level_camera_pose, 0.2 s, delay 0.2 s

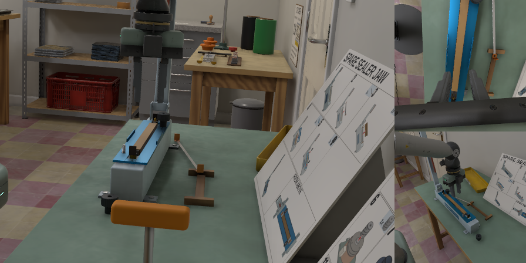R -75 207 1121, 0 100 -1, 99 0 13, 31. Base. Camera 360, 2 23 97, 100 -7 0
R481552530500600499599500513031 B500500500

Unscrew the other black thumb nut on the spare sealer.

R486547555500600500600500500031
